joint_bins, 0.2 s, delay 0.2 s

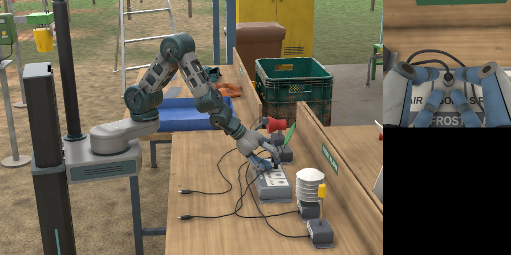R joints -25 74 33 122 -26 -11 103, 624 -190 75, 68 -14 -72, -65 -56 -51, 33, tips 0 -30 158, 30 0 157, 0 22 155, -23 0 155. Torso joints 586. Base. Camera -72 -1852 847, 22 92 -33, 97 -25 -4

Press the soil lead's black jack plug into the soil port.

128 129 125 130 127 129 127 77 128 128 128 128 128 128 128 130 129 126 128 129 128 128 128 128
